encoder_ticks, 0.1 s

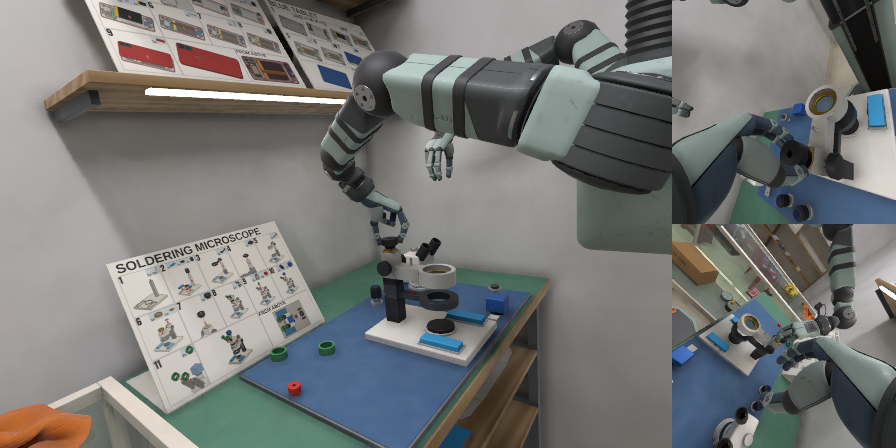R joints 155 38 14 97 6 -60 -93, 472 -238 344, -1 0 -100, 9 100 0, 42, tips 13 12 104, 20 67 105, 6 67 105, -8 34 55. L joints 115 -1 30 63 -21 -69 -93, 506 -22 225, 0 0 -100, 65 76 0, 34, tips 14 -15 105, 21 -60 105, 6 -61 105, -8 -36 47. Torso joints 780. Base. Camera 41 677 420, 65 -74 -18, -76 -65 -11
3808,2479,2206,3152,2113,1366,992,42,13,12,104,20,67,105,6,67,105,-8,34,55,3360,2035,2391,2760,1810,1258,986,34,14,-15,105,21,-60,105,6,-61,105,-8,-36,47,780,0,0,2048

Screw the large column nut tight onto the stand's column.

3809,2479,2205,3153,2113,1366,991,42,13,12,104,20,67,105,6,67,105,-8,34,55,3427,2084,2390,2912,1869,1457,1101,38,15,-12,105,21,-63,105,6,-63,105,-8,-36,47,780,0,0,2048
